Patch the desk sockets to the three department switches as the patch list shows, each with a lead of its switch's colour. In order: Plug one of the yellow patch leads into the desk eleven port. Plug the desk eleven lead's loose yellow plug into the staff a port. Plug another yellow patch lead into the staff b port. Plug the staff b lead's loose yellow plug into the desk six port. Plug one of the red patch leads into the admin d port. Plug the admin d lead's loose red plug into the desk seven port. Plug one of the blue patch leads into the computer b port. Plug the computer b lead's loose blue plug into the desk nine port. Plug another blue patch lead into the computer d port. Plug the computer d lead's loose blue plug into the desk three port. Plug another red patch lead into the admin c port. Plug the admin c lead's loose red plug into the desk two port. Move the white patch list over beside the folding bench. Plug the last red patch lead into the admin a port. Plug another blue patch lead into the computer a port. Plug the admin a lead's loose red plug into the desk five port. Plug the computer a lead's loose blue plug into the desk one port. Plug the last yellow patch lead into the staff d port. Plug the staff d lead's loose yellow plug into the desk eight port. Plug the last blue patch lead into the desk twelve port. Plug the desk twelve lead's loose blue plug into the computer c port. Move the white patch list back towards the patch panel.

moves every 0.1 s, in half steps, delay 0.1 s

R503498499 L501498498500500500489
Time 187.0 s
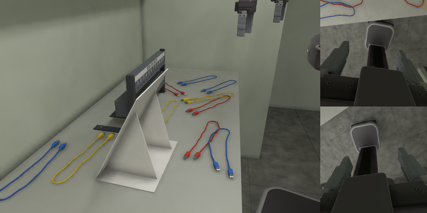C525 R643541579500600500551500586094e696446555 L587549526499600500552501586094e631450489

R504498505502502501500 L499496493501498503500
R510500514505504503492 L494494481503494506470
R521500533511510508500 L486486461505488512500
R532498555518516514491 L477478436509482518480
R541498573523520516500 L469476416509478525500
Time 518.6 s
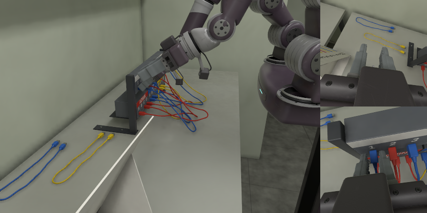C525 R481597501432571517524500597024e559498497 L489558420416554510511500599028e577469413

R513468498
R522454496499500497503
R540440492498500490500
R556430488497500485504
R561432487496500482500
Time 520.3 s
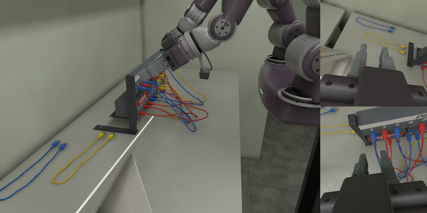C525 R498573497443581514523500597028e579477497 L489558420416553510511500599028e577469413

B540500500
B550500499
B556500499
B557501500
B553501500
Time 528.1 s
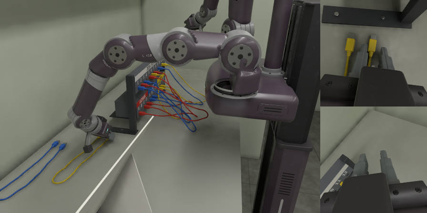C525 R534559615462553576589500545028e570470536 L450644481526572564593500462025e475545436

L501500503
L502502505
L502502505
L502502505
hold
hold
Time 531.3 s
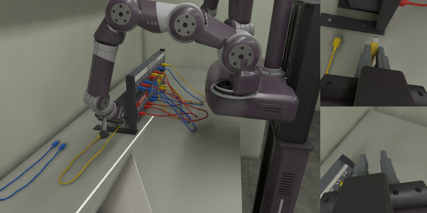C525 R534559615462553576589500545028e570470536 L466626474517574565597500474014e479519433

L590494443498480499500
L589496442498476499500
L588496440498474499500
L586498439498474499500
L586500439499472497500
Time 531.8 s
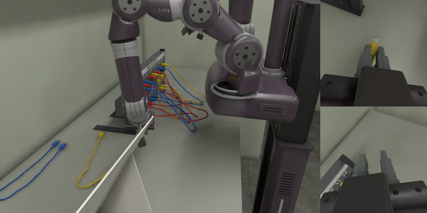C525 R534559615462553576589500545028e570470536 L488624458502575567600500497014e485511420

L585500436499472497500e526516407
L583500435498472499500e536522392
L578502441498472499500
L569502450498476499500
L551500463500482500500
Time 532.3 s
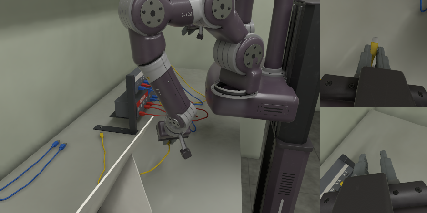C525 R534559615462553576589500545028e570470537 L509624442484575564597500524014e494515394

L532500478501488498500
L514500490
hold
hold
hold
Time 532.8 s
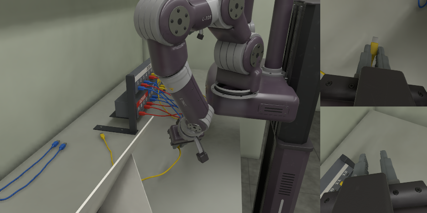C525 R534559615462553576589500545028e570470536 L515624438480575563595499530014e504518381

hold
hold
hold
B495502500
B485507500
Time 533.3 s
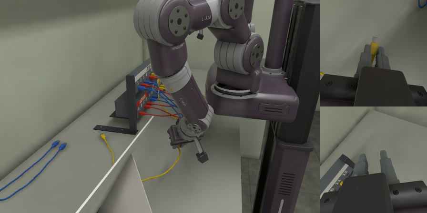C525 R534559615462553576589500545028e570470536 L515624438480575563595499530014e504518381

B473512500
B462517500
B453521500
R505496494502500501500 B447524500
B444526500
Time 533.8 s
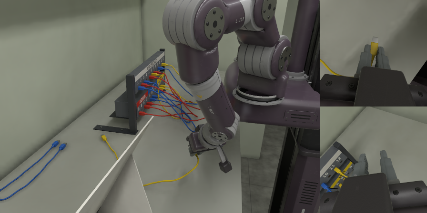C525 R550559602462553576589500545028e584470525 L531624425480575563595500531014e518518369

B443526500
B443526500
B447524500
B453521500
B460518500
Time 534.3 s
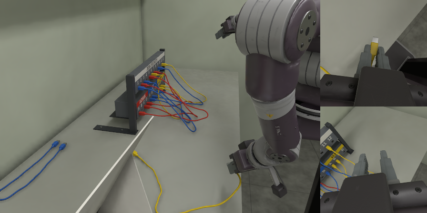C525 R576558581462553576589500545028e609470505 L557624404480575563595500530014e543518349

B470514500
B482508500
hold
hold
hold
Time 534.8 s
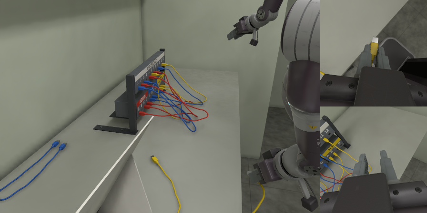C525 R586558573462553576589500545028e621470495 L567624396480575563595500531014e555518339

hold
hold
hold
hold
hold
